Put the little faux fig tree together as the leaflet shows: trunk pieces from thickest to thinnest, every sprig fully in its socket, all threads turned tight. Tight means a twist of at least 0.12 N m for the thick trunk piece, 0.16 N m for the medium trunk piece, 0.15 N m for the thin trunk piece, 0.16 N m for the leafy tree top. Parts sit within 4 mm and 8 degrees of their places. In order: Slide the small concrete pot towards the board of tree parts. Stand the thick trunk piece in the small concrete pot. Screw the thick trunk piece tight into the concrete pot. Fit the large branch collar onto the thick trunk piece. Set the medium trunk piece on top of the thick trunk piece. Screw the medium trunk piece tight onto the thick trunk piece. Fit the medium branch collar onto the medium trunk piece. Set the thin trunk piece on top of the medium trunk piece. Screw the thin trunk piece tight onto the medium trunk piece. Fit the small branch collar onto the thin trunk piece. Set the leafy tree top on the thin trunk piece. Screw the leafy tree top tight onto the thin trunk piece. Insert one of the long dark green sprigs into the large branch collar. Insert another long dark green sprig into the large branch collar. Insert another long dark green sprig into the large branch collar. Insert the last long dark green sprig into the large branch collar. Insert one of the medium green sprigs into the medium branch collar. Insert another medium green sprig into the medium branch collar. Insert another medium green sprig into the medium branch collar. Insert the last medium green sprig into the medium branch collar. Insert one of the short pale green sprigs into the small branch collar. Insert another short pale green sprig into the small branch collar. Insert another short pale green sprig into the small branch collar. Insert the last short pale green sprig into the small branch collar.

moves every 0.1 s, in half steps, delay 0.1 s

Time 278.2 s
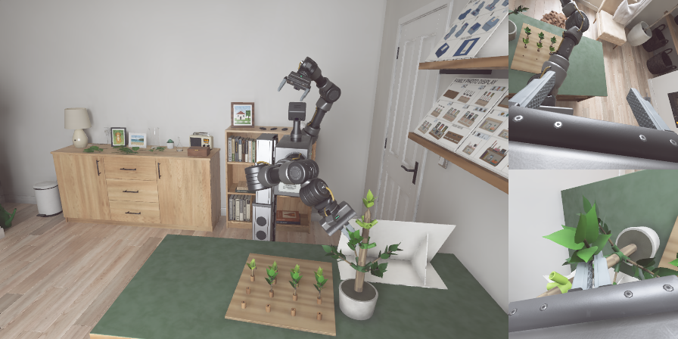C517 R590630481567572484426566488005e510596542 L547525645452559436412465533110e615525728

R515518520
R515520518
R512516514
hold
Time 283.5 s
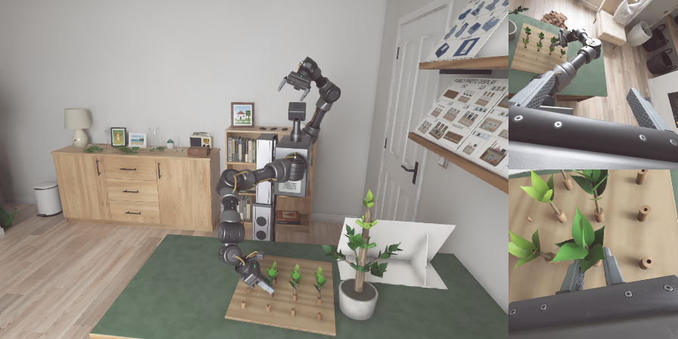C517 R524696508572569504505500400022e480611565 L547525645452559435412465533110e615525728

hold
hold
hold
hold
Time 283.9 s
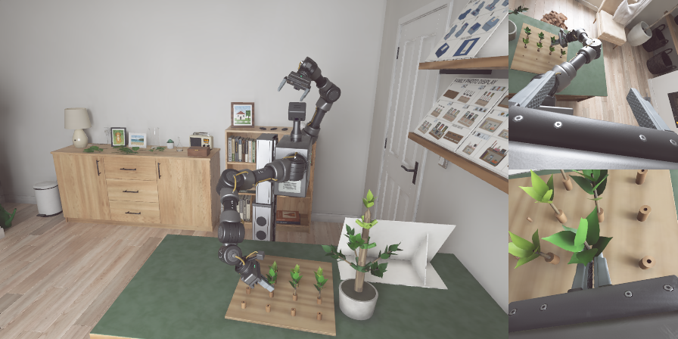C517 R523695508572569503504500400004e480611565 L547525645452559435412465533110e615525728

R500478500
R502454500
R506432501499502504500
R512418502498504511500e488442524
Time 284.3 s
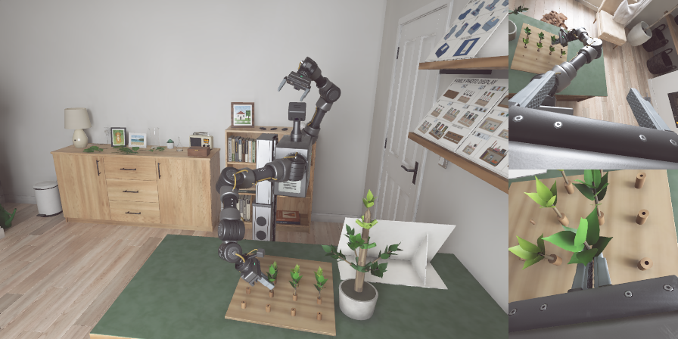C517 R524691507572569504505500400004e479608566 L547525645452559436412465533110e615525728

R533406505498508523500
R554400508495510531500
R572404509492512538500
R582410507488512538500
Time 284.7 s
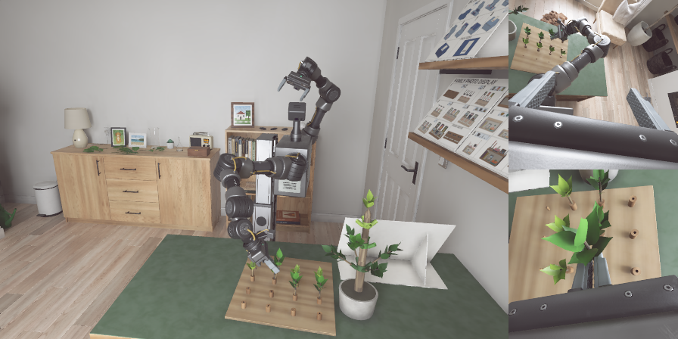C517 R530673508561579498499498400004e478593571 L547525645452559436412465533110e615525728

R590418506484512539500
R594422505481510535500e553424477
R600426504477508532500e564432470
R604428504472506529500
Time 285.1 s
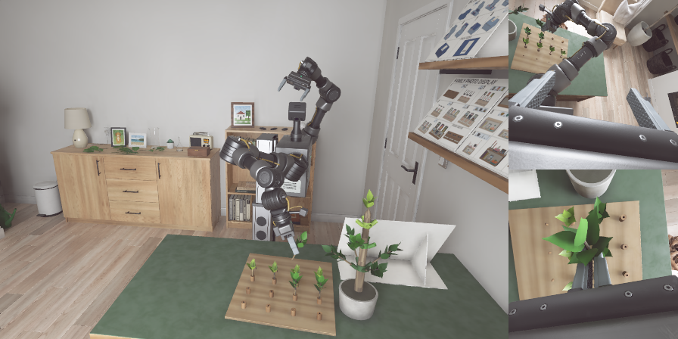C517 R547656509536592484493486401004e486575570 L547525645452559435412465533110e615525728

R608432503470502525500
R612436502471500519500
R618438504469498511500
R620442503468494505500
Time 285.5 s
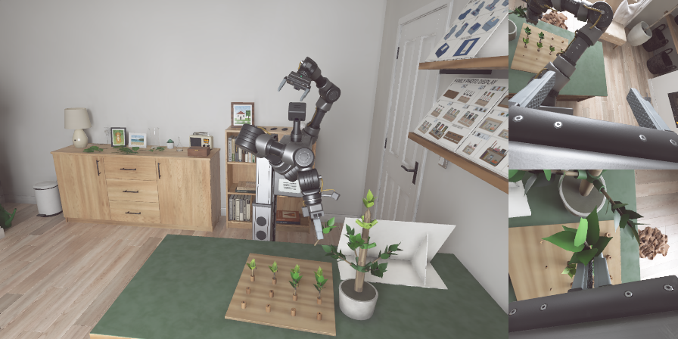C517 R569642510519592465495465406004e503561562 L547525645452559435412465533110e615525728

R622446505470490501500
R624452505471488496500
R626460502472486492500
R615472498476486492500
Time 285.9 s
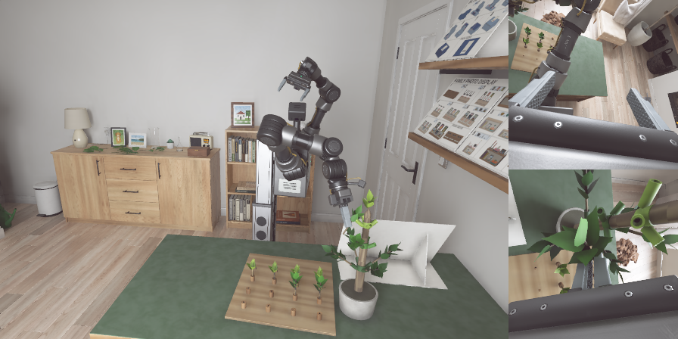C517 R594631511519583447500446416004e524552557 L547525645452559435412465533110e615525728

R583492487482486491500
R543508479486488490500
R515512481
hold
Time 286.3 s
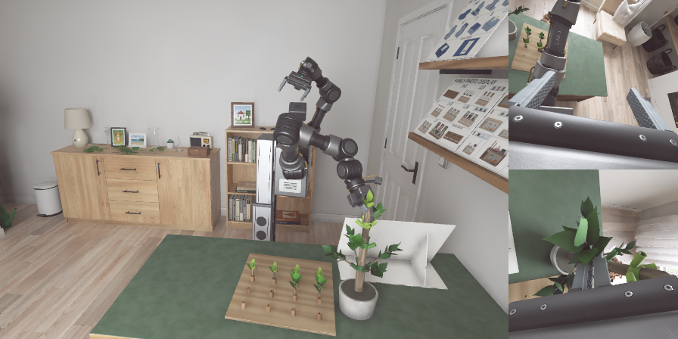C517 R612629509529574439504435424004e536552553 L548525646452559435413465533110e615525728

R498498500498500500500
hold
R502498502
hold
